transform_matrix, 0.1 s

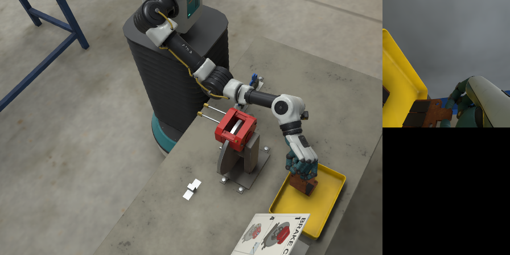R 714 -372 892, 8 -67 -74, 95 -17 26, 6, tips 16 32 107, 18 61 109, 6 45 63, -10 43 56, -22 42 51. Base. Camera 792 -846 1950, -38 37 -85, 82 55 -13
matrix: 0.299 0.951 0.079 0.714 0.720 -0.171 -0.672 -0.372 -0.626 0.258 -0.736 0.892; gripper: 0.006; thumb: 0.016 0.032 0.107; index: 0.018 0.061 0.109; middle: 0.006 0.045 0.063; ring: -0.010 0.043 0.056; little: -0.022 0.042 0.051
base: 0.000 0.000 0.000

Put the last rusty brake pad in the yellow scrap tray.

matrix: 0.299 0.951 0.078 0.716 0.720 -0.171 -0.672 -0.374 -0.626 0.258 -0.736 0.873; gripper: 0.000; thumb: 0.018 0.049 0.097; index: 0.022 0.042 0.097; ring: -0.010 0.042 0.056
